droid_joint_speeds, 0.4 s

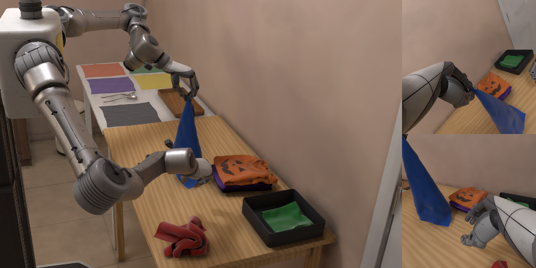R joints 24 61 -59 118 37 -28 66, 522 -165 912, -15 55 -82, 97 26 0, 35, tips 14 25 134, 25 76 135, 7 77 135, -11 77 131. L joints 72 54 -87 139 22 -81 97, 553 67 1113, 20 -5 -98, -95 23 -21, 0, tips 18 -47 132, 24 -60 134, 6 -61 134, -11 -58 131. Torso joints 849. Base. Camera 203 -1481 1747, 23 87 -44, 97 -24 4

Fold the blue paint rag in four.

[0.00, 0.00, 0.00, 0.00, 0.00, 0.00, 0.00, 0.66, 0.000, 0.000, 0.000, 0.000, 0.000, 0.000, 0.000, 0.000, 0.000, 0.000, 0.000, 0.000, 0.03, 0.06, 0.04, 0.02, 0.09, 0.13, -0.10, 1.00, 0.000, 0.000, 0.000, 0.000, 0.000, 0.000, 0.000, 0.000, 0.000, 0.000, 0.000, 0.000, 0.000, 0.000, 0.000, 0.000]
